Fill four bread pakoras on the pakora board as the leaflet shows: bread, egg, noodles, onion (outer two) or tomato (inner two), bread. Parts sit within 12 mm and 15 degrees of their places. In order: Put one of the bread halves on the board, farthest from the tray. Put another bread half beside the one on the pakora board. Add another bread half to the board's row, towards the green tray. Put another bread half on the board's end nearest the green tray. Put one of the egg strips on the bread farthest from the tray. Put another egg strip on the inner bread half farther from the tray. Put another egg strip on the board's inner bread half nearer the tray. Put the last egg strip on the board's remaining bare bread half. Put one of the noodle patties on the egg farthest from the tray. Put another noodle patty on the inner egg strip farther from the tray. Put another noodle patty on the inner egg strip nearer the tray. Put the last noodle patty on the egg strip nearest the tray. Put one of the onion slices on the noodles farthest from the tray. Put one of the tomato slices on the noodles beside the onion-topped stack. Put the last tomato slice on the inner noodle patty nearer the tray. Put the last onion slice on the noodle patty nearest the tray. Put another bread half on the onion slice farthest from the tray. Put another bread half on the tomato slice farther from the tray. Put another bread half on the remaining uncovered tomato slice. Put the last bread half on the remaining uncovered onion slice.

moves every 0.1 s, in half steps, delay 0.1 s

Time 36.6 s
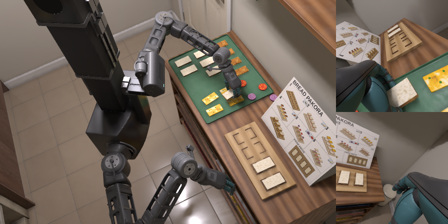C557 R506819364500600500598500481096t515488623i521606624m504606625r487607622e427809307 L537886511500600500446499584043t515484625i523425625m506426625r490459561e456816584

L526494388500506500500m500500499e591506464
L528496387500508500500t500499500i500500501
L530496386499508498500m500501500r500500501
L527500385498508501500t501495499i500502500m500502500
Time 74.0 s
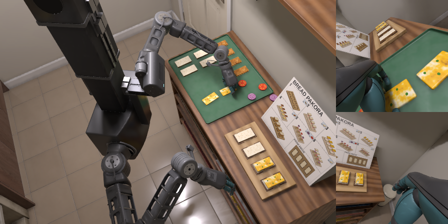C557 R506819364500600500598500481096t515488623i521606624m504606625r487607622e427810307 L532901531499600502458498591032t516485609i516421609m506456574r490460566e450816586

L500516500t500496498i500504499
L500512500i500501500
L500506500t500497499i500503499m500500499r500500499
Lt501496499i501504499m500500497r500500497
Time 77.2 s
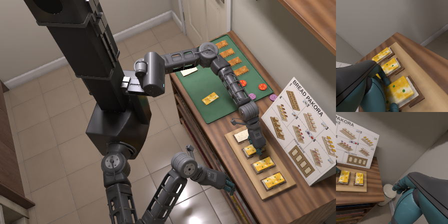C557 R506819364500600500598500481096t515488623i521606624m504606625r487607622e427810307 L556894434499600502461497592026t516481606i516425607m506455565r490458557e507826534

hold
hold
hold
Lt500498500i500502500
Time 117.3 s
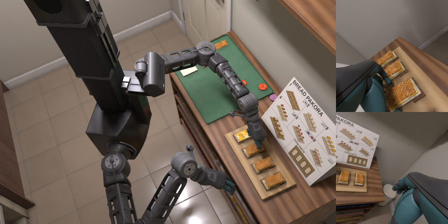C557 R506819364500600500598500481096t515488623i521606624m504606625r487607622e427809307 L555883439500600502462498592045t516493618i516410620m506456589r490460566e504830540

Lt499515503i506491503m501447528
Lt501507500i505498500m502461507
Lt500503500i502498500m501483500
hold
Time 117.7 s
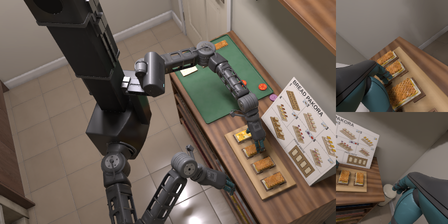C557 R506819364500600500598500481096t515488623i521606624m504606625r487607622e427809307 L555883439500600502461498592096t516511623i523396625m506396626r490460566e504830540

hold
Lt500501500
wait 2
L499492509t500495501i500508501m500506499
L497486520t500488501i500516501m500512499
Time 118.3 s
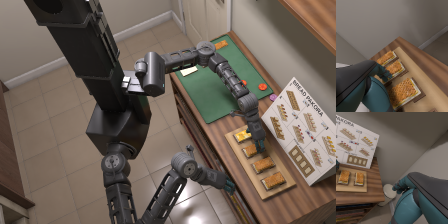C557 R506819364500600500598500481096t515488623i521606624m504606625r487607622e427809307 L555883439499600502462498592096t515512623i523394624m506394626r490460566e504830540

L494480545t500487501i500515501m500511500
L489482568t500489501i500512500m500513500e472484557
L486484593i500505500m500512500e458482576
L483488607500498500500t500496499i500505500m500510500e447484582
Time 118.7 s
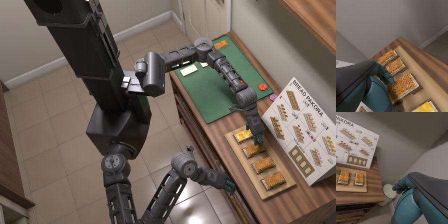C557 R506819364500600501598500481096t515488623i521606624m504606625r487607622e427809307 L554880447500600502461498592073t515498626i523412625m506407625r490460566e501828547

L483490613t500492499i500503500e440486580
L481494614t500499500m500501500
L483494613t500494500i500505500m500504500r500500498
L483494613t499500500i500501500m500501500r500500501
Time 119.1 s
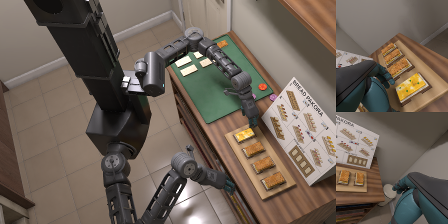C557 R506819364500600501598500481096t515488623i521606624m504606625r487607622e427809307 L550877473500600502461499592061t515493625i523417625m506417625r490460566e485824567

L483496613t500495500i500502500m500502500r499500500
L483498613t500499500i500498500m500498500r500500501
L483500613
L483498613498498501500
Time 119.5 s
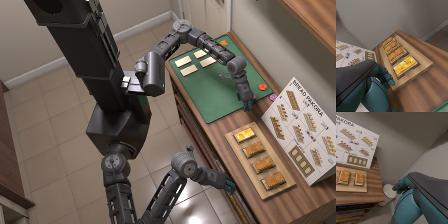C557 R506819364500600501598500481096t515488623i521606624m504606625r487607622e427809307 L547877493500600502461498592056t515489625i523419625m506418625r490460566e474822576

L483500613
L483502613
L483502613
L483502613
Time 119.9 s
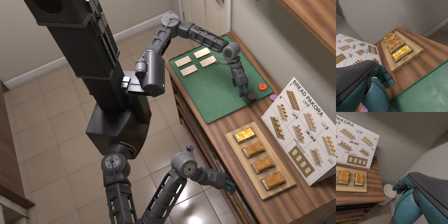C557 R506819364500600501598500481096t515488623i521606624m504606625r487607622e427809307 L543877519500600501460499592057t515489625i523417625m506417625r490460566e457816584

L483504613
L483504613
L483506613
L483506613500498500500e465492509
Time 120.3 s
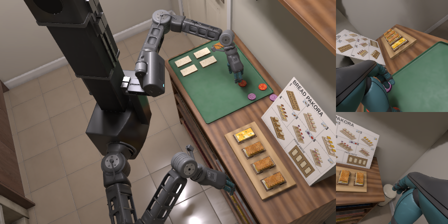C557 R506819364500600501598500481096t515488623i521606624m504606625r487607622e427809307 L540877539500600501460499592057t515489625i523417625m506417625r490460566e449812586

L483508613e470496505
L483508613e478498504
L483510613
L485510613
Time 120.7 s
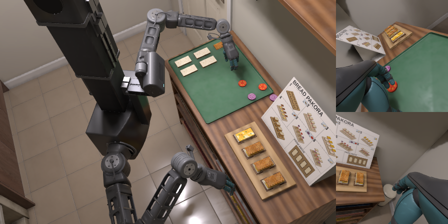C557 R506819364500600501598500481096t515488623i521606624m504606625r487607622e427809307 L536878562500600500459500591057t515489625i523417625m506417625r490460566e443811587

L483512613
L483514613
L482516611500498500500
L484520611
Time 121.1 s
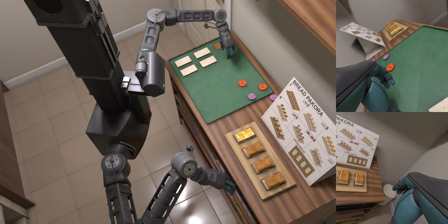C557 R506819364500600501598500481096t515488623i521606624m504606625r487607622e427809307 L532881588500600500459500591057t515489625i523417625m506417625r490460566e444812587

L484524611
L485528606
L486534589
L489538568
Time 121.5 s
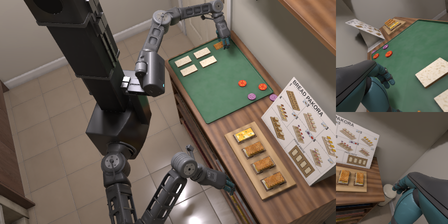C557 R506819364500600500598500481096t515488623i521606624m504606625r487607622e427809307 L529886610500600499459501591057t515489625i523417625m506417625r490460566e453816585

L494536541
L499528520
L500518506
hold
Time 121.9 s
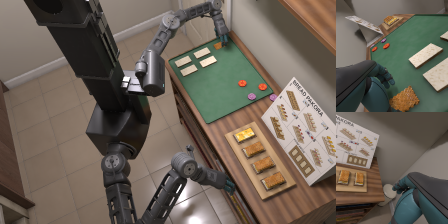C557 R506819364500600500598500481096t515488623i521606624m504606625r487607622e427809307 L528892617500600500459500591057t515489625i523417625m506417625r490460566e460821583

hold
hold
L502516499501498502500
L501532497501496502500t500495500i500506500m500506500
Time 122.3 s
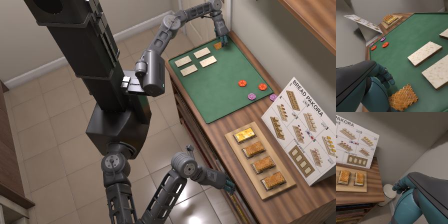C557 R506819364500600500598500481096t515488623i521606624m504606625r487607622e427809307 L528893617500600500458500591057t515489625i523417625m506417625r490460566e460821583

L501536497t500498500i500501500m500501500
L500526500t500494500i500503500m500503500r500500499
Li500505500m500505500r500500501
Li500505500m500505500
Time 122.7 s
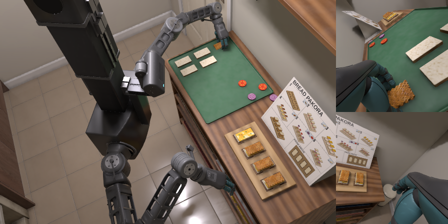C557 R506819364500600501598500481096t515488623i521606624m504606625r487607622e427809307 L528899618499600501457499590048t516485625i523422625m506421625r490460566e462823582

Lt499496500i500505500m500505500r500500501
Lt499496500m500503500
Lt499499500i500501500m501500500
L500504496t499494499i500502500m500502500r500500499
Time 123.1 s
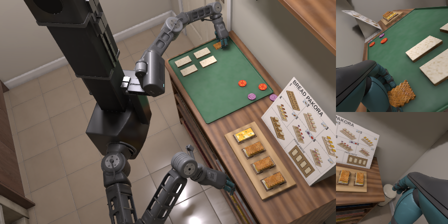C557 R506819364500600501598500481096t515488623i521606624m504606625r487607622e427809307 L528898618499600501457499590043t516484625i523426625m506426625r490460567e462823582

L500502496t500489498i500505499m500504499r500500497
L500492496t500487498i500506499m500506499
L501480497r500500497
L503464484t501488498i499507499m500507498r500500497
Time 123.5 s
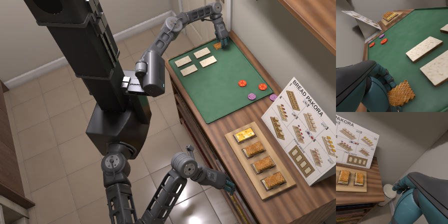C557 R506819364500600500598500481096t515488623i521606624m504606625r487607622e427809307 L528897617499600500457499590039t515481624i524427625m507427625r490460563e461822582

L504452460r500500497
L507450429t501489498i499506499r500500497
L511458404t501490498i500505499m499505499r500500497
L513468388
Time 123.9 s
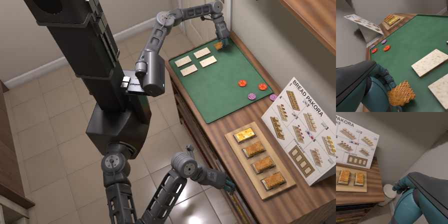C557 R506819364500600501598500481096t515488623i521606624m504606625r487607622e427809307 L529889607499600501457499590038t515481624i523428625m507427625r490459560e452816586

L513476382t500491499r500499497e455482511
L513480382
L513482382497502499500m500504499
L513486382t501491499i499504500r499499499
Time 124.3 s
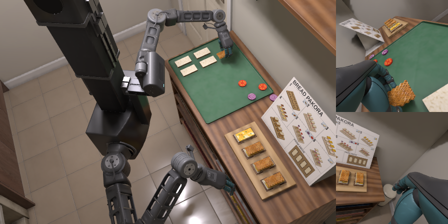C557 R506819364500600500598500481096t515488623i521606624m504606625r487607622e427809307 L532884584499600501457499590039t515482624i524428625m506428625r490459557e443811588

L515488381r499498499
L515490381t501492499i500503499r500499500
L513492382500502500500t500493499i500503499m500503499r500500501
L513494382t500494499m500502499r500501502
